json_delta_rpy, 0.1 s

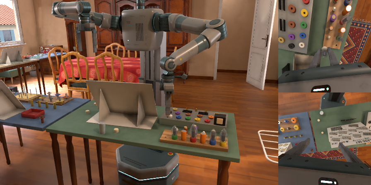R 511 -104 1236, 0 0 -100, 0 100 0, 128. L 506 484 933, 0 1 -100, 83 55 1, 29. Base. Camera 1522 1029 1394, -78 -56 -29, -58 81 -2

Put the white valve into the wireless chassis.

{"left": {"position": {"x": -22.2, "y": -8.6, "z": -0.9}, "rotation": {"roll": 0.1, "pitch": 0.1, "yaw": -3.6}, "grip": 0.00}}
